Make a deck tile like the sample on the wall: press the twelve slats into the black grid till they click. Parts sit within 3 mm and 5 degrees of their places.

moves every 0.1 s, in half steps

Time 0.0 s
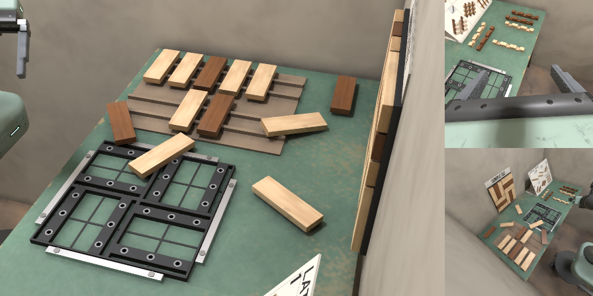C539 R402611441504563422401493490110e316558517

R500500500500500500460
R512506512500500500460
R528518529502502499460
R546528546504504498485
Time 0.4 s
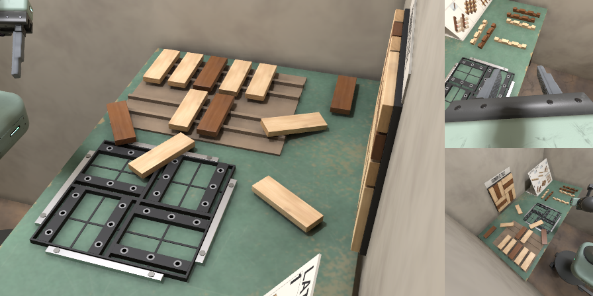C539 R406614445503563423401494491056e318558516

R557536558504508500500
R565540566506510499500
R566542568508510499500
R564540568507510497500
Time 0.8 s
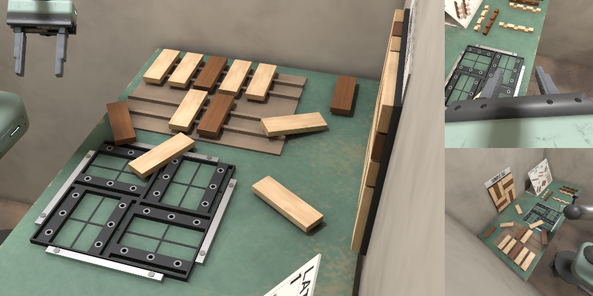C539 R420622460498567426400495498056e333555508

R565540566507510497500
R565540566508510499500
R565540566508510499500
R566542568507508497500
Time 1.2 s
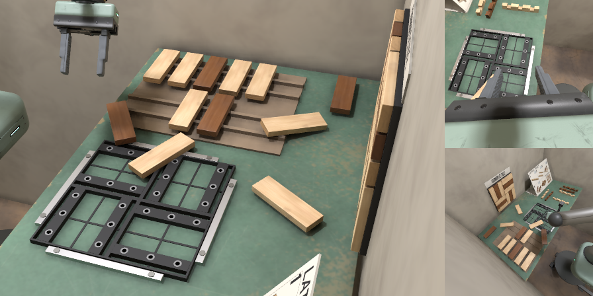C539 R435631474493571430400496506056e353557500

R564542568507508497500
R563540567507510497500
R565540566507510497500
R566542568507510497500
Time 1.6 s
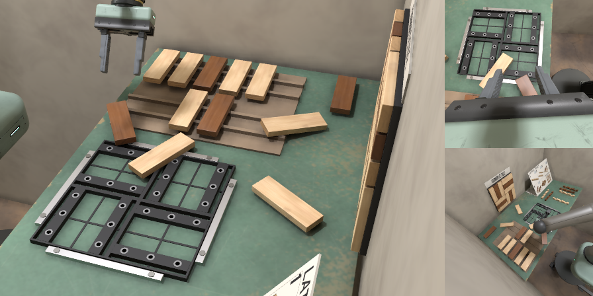C539 R449640489490575434401498513056e374563497

R566542568507510497500
R566542568507508497500
R563540567507508495500
R563540567507510495500
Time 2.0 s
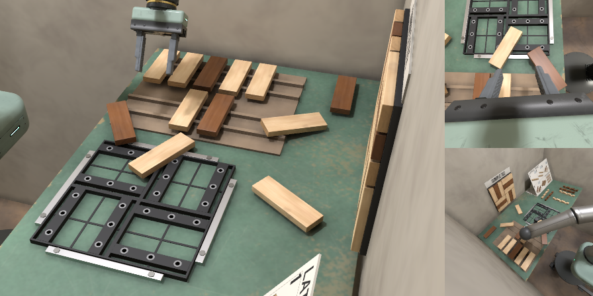C539 R463649505487578439402500520056e393573500

R565540566507510495500
R564544564505508496500
R560546559505508496500e565568529
R551546543506506498500
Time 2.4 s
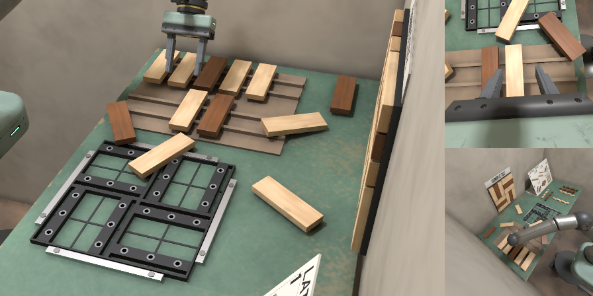C539 R477659518485581443404501527056e408588507

R540546522506506498500
R526534511503504497500
R510516502
hold
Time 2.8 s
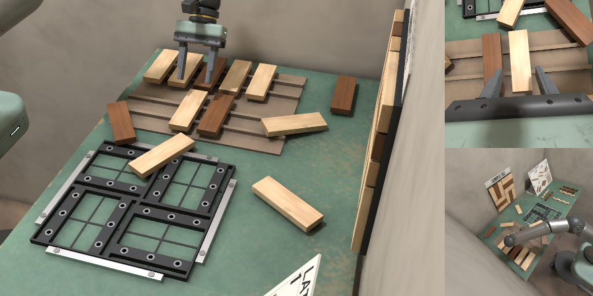C539 R481665520485582445404502530056e414595509

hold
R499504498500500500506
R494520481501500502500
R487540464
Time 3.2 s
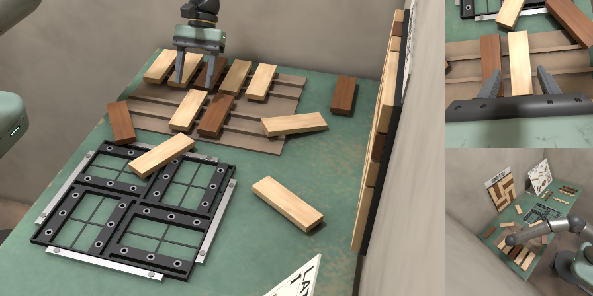C539 R481668517484582445404501530062e414595508

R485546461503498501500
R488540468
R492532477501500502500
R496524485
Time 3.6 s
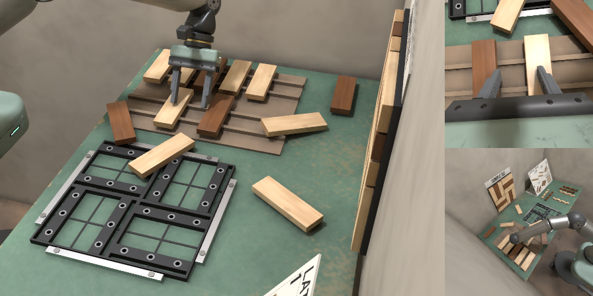C539 R478675511484583446404500529062e413594503

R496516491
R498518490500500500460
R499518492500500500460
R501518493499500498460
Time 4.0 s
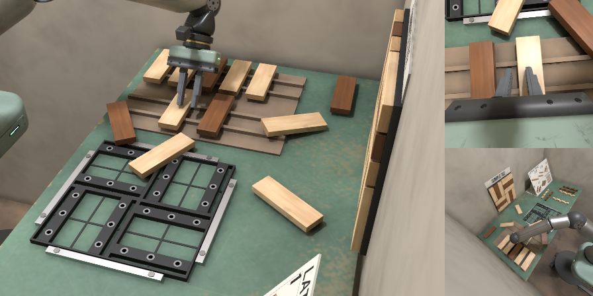C539 R477675511482583446404499530011e413594503

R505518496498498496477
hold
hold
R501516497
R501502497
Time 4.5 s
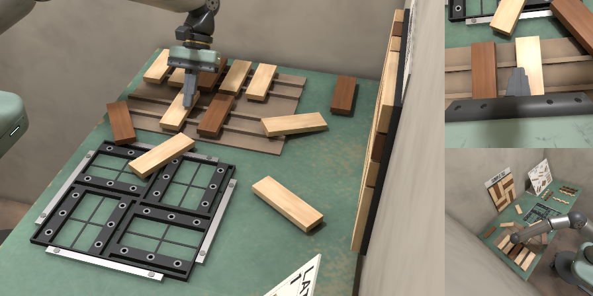C539 R478675510484582445404500529000e413594503

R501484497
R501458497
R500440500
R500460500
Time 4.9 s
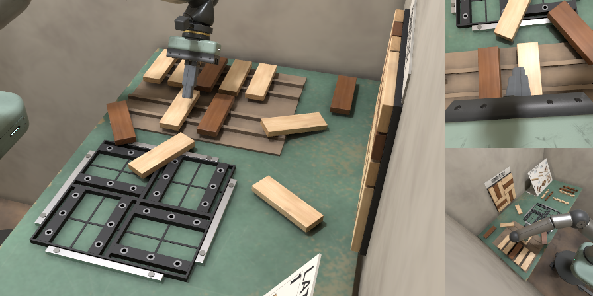C539 R478668510484583446404500529000e411591503

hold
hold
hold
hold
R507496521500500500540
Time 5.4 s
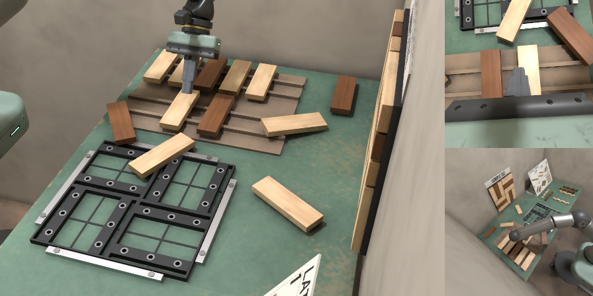C539 R478666510484583446404500529000e410590503

R514492542500500500540
R514492548500500500540
R513492540500500500522
R507496525
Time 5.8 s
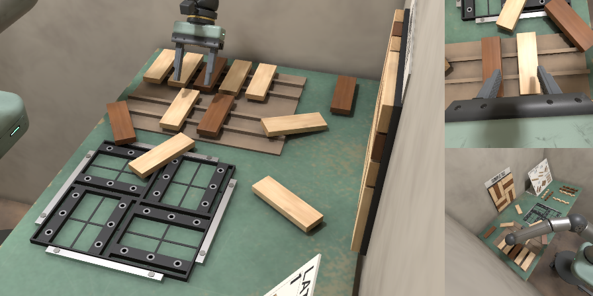C539 R481664519484583446404500529062e413594509

hold
hold
hold
R482516479e494490476
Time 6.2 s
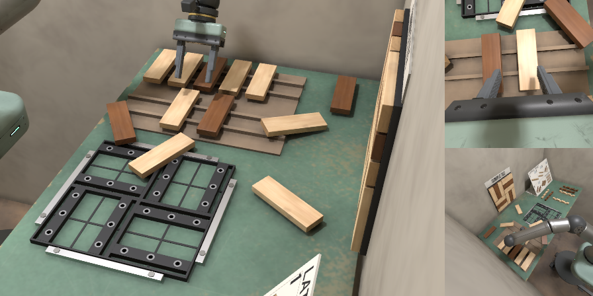C539 R481664520484583446404500529062e413594510

R466530460500502500500
R463538455
R471544467
R482544479
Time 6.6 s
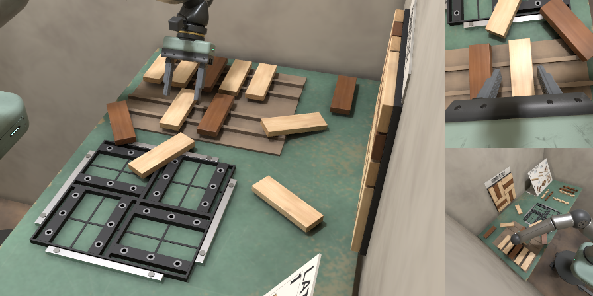C539 R474672512484583446404500529062e410590503

R494536492
R500524500
R500510500502500499500
hold
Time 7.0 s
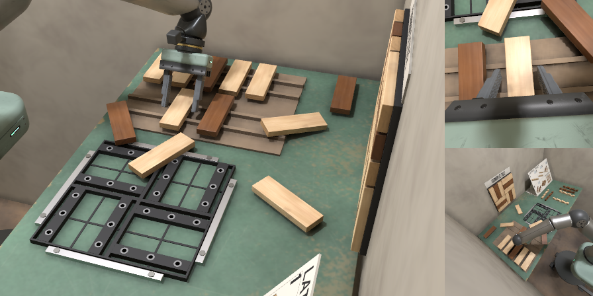C539 R473678511484583446404500530062e411591502

hold
R501500502
R501500502500500500460
R500500500500500500460
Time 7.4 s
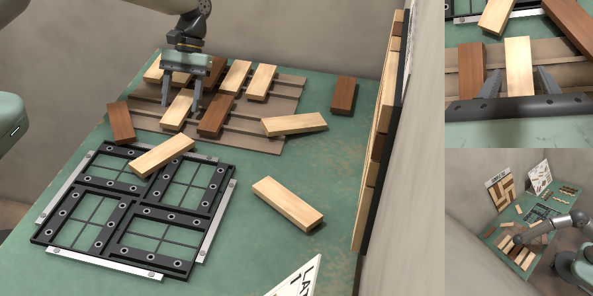C539 R473678511484583447404500530049e411591502

R500500500500500500460
R500500500500500500490
R500492500500500500490
R500476500500500500490
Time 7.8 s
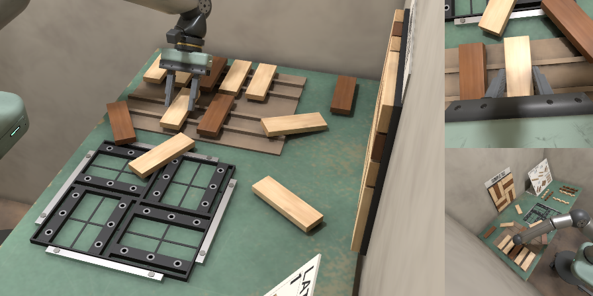C539 R473676511484583447404500529045e411591502

R500458500
R500442500
R500450500
R498476501
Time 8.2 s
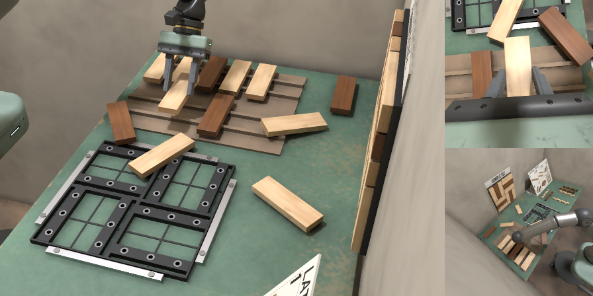C539 R473666511484583447404500530045e407587502

hold
hold
R504500468
R507500434
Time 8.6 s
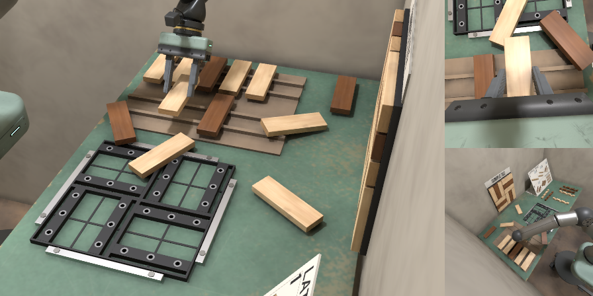C539 R473666506484583446404500529045e407587501

R508500412
R509500405
R511500398e492496451
R510500396
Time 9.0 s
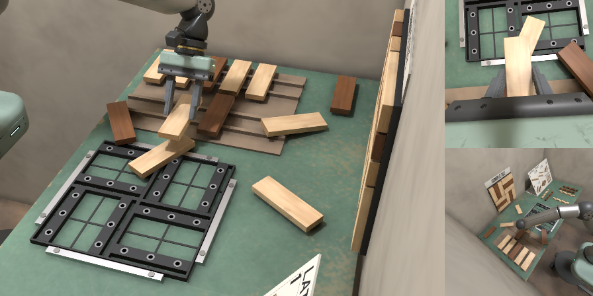C539 R476666485484583447405500530045e405585491

R510502396
R508500397
R509500394
R511500398
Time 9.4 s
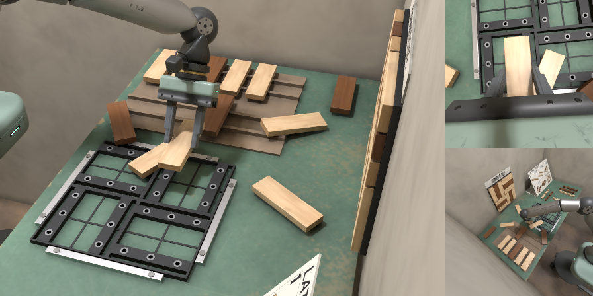C539 R478666461484583447405500530045e403586482

R510500396
R510500396
R508500397e501520456
R509500398498498501500e503524455
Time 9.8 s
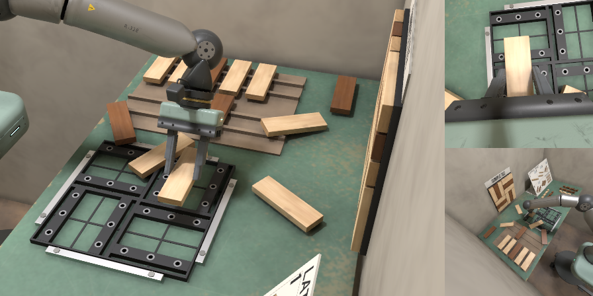C539 R480667438483583447404500530045e403589473

R510502396
R511502399
R507508410
R505514426
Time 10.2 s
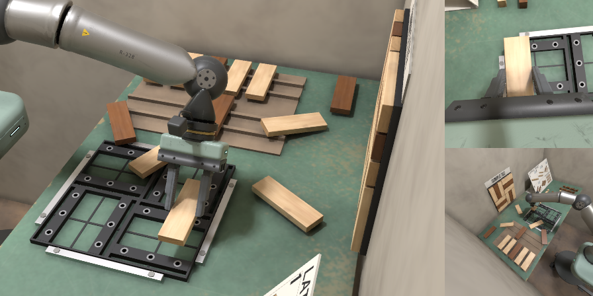C539 R481668417483583446404500529045e405596465

R505524455
R504532479
R501522493
hold
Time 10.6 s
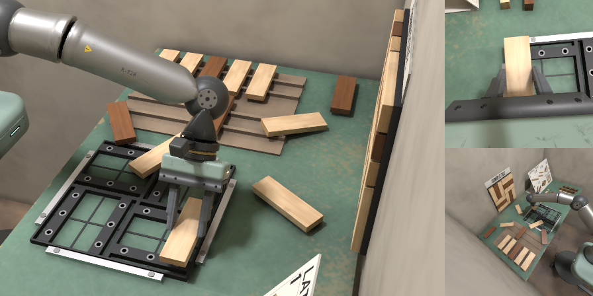C539 R482673413484583446404500529045e406600462

hold
hold
R501508502502500499500
R501516502
R500518500
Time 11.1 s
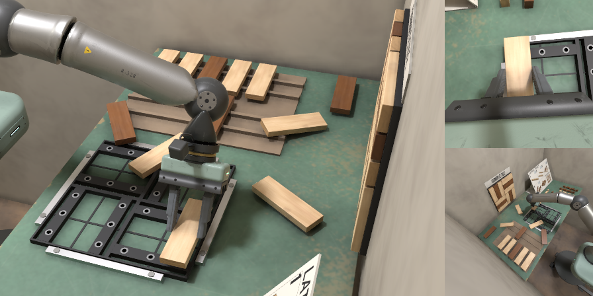C539 R482675413484583447404500529045e407600462

R498516501
R498516501
R500518500
R501518502
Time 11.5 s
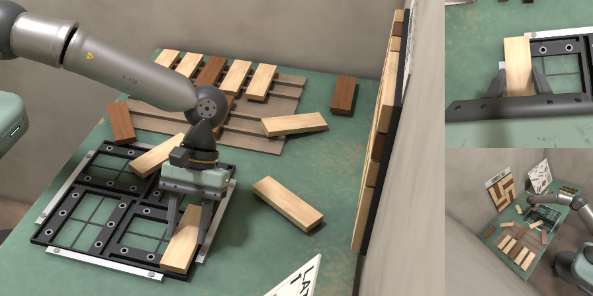C539 R482678413484583447404500529045e407601462

R501514502
R501512502
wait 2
R500506500
R500504500502500499515
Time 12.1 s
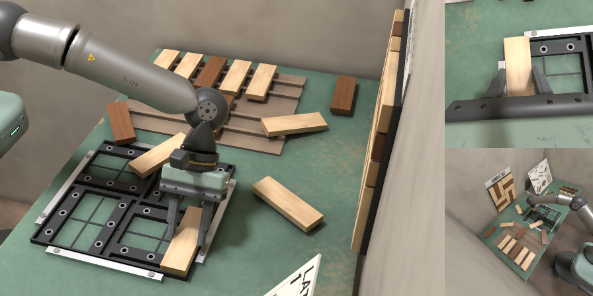C539 R482679413484583446404500529045e407602462

R500502500502500499512
hold
hold
R501496502500498500505
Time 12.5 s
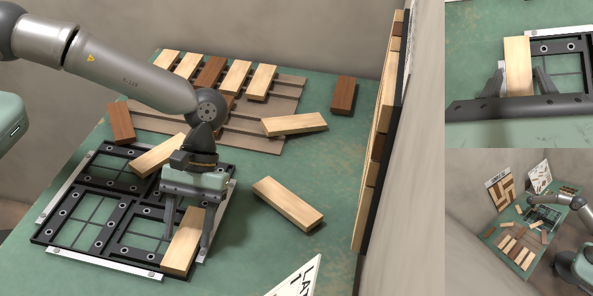C539 R482679413484583447404500529057e407602461

R502478504498494501500
R502460506496490502500
R501458508492480501500
R499468509490470502500e468456507
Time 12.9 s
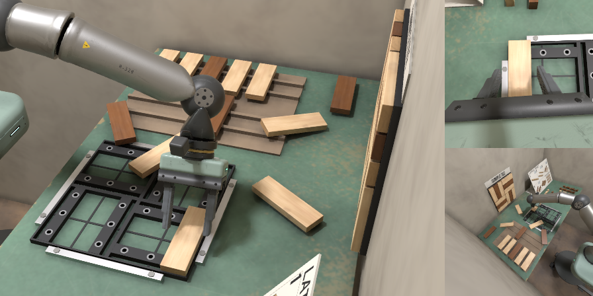C539 R482673414489581443402500520062e405596463

R498472510489466500500
R497476512489464500500
R495478519489464500500
R492480521489466500500
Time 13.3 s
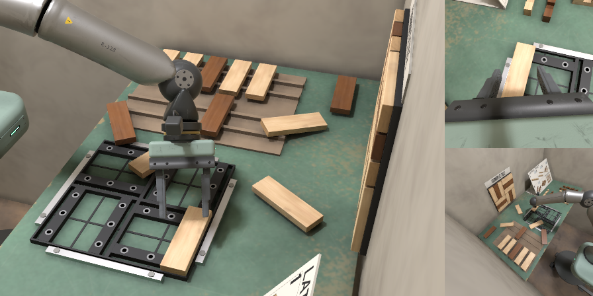C539 R482667417505576435400500493062e397586466

R490484522490466498500
R491486524492464497500
R489490524492464497500
R488492527492466497500
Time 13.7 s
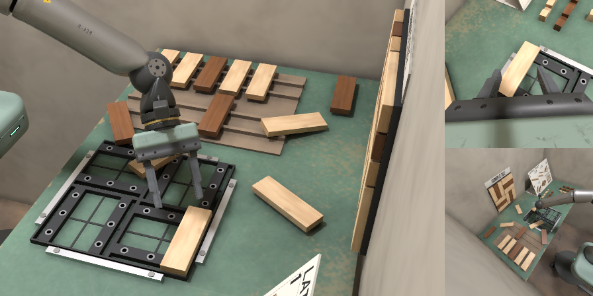C539 R479664422524571434406501466062e387577470

R485494526492466497500
R485494526495464498500
R487496525497464497500
R487496525497464497500
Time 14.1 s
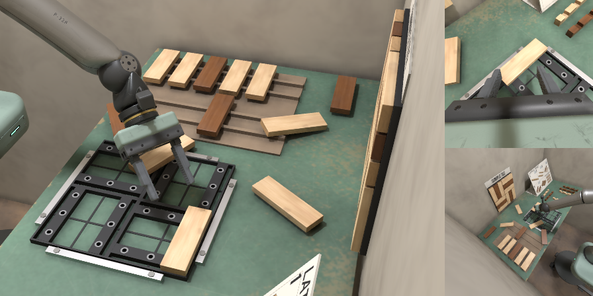C539 R476663428543567440418501442062e379570474

R486496528497464497500e459480507
R486494528497464497500
R485496526499464498500
R487496530499464498500
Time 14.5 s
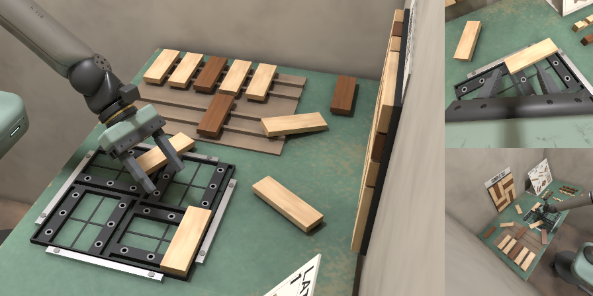C539 R473662434560565453438500422062e370565476

R486496528499464498500
R485496526500464500500
R485496526501464502500
R486496528502464504500
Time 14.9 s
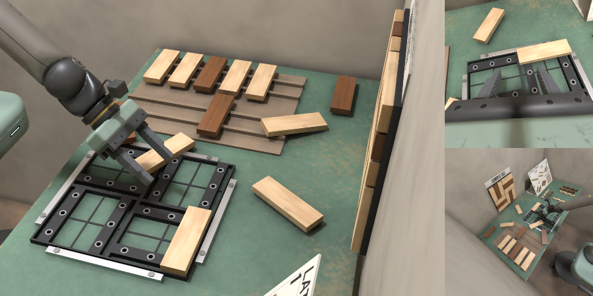C539 R470661441570565471461500408062e362563473

R486496528502464504500
R487496525502462504500
R487494525502462504500
R488496527502464506500e470508465
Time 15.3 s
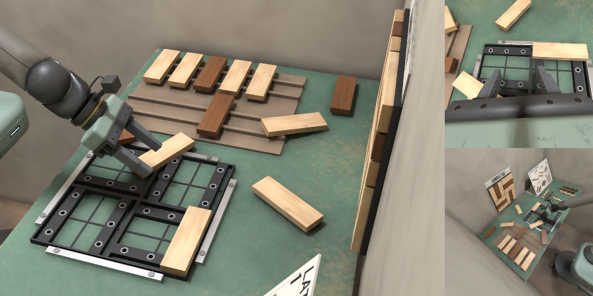C539 R466660447573568491489500401062e352565463

R486498528501464506500e486502487
R488498529501464506500e493500499
R488498529501464506500e503498507
R488500529499464509500
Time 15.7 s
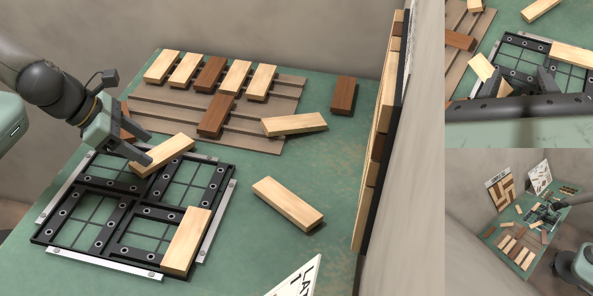C539 R463659453569571511516500401062e351565462

R488502529498464510500
R490504528498466510500e518500507
R490508528498466510500e524500509
R493510529496466510500e528502510
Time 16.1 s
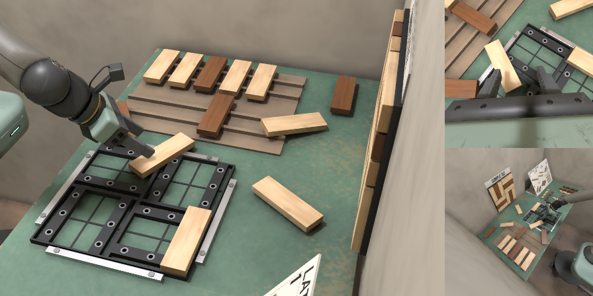C539 R461660459559576527542500409062e355565464

R495512528496466510500e531506506
R498514527495466509500e534506507
R500516526493464509500e539506510
R499516524493466509500e538506512
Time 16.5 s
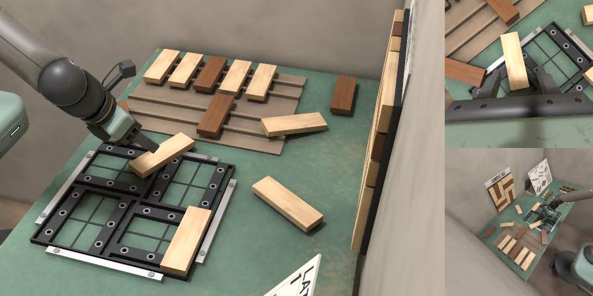C539 R460663465544581538564501424062e362566466

R500510515495480504500
R500504504
hold
hold
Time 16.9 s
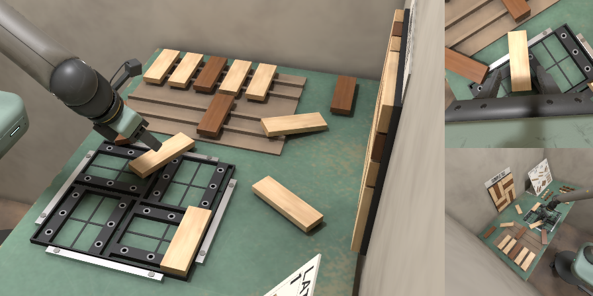C539 R460665467539583540571500430062e365567467

R514522513e523506503
R529546527e540516498
R530552530500498500500e544520496
R523544523e539518499
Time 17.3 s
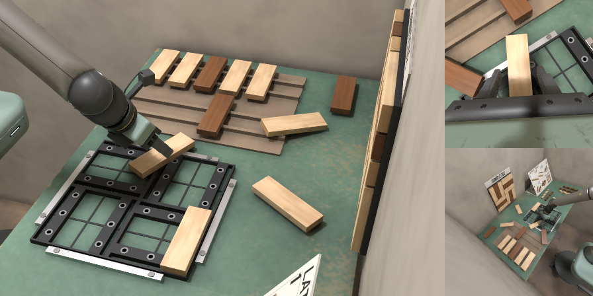C539 R466674472539583540571501430062e372569467

R517534519e530514498
R512526512
R507516506
R503506503
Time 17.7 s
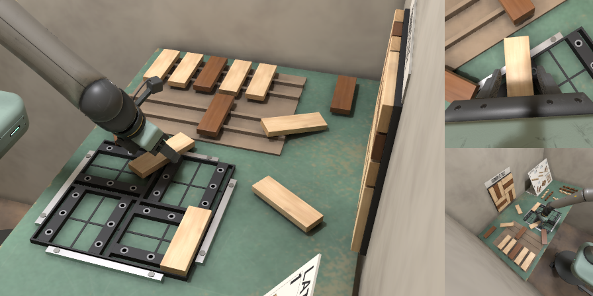C539 R468679475539583540571500430062e377572466

hold
R500500500500500500460
R500500500500500500460
R500500500500500500460
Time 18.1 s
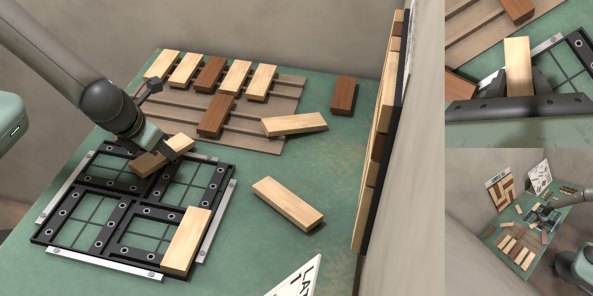C539 R468679475539583540571500430045e377572466

R500500500500500500490
R500498500500500500490
R500486500500500500490
R500474500
R500466500
